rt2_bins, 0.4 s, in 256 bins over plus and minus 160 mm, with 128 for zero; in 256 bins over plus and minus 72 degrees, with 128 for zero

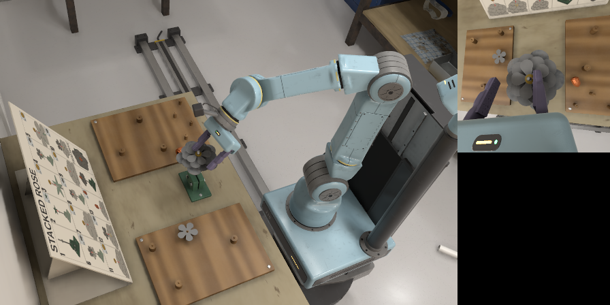R 435 -109 150, 73 14 -67, 17 -98 -1, 59. Camera 799 595 1166, -34 -52 -79, -90 41 11

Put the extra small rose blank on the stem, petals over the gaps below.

0 131 131 142 127 131 131 46
